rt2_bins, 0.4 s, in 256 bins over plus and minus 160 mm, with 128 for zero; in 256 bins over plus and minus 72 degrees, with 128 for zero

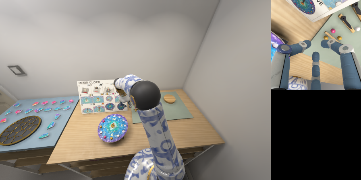R 534 154 121, 11 -17 -98, 14 -97 19, 26, tips 0 -21 147, 18 11 147, -18 11 147. Base. Camera 25 143 704, 77 -8 -64, -10 -99 0

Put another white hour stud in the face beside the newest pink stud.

0 164 60 127 132 123 134 208 128 128 128 128 128 128 128 128 128 128 128 128
